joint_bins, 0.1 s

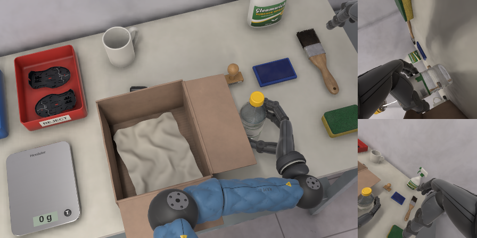R joints 110 36 -70 99 71 -97 58, 574 -167 1155, 0 0 -100, 100 0 0, 96, tips 17 -13 122, 29 106 124, 6 107 125, -18 107 121. L joints 81 3 -109 94 -5 -95 29, 579 -8 887, 74 62 -26, -65 76 -1, 76, tips 17 -1 124, 28 -93 125, 6 -93 125, -17 -93 121. Torso joints 309. Camera 208 237 1799, 43 -7 -90, -26 -97 -4

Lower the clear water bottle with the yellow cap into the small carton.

128 128 128 128 128 128 128 255 128 128 128 128 128 128 128 128 128 128 128 128 128 128 128 128 128 128 128 177 128 128 128 128 129 128 128 129 128 128 129 128 128
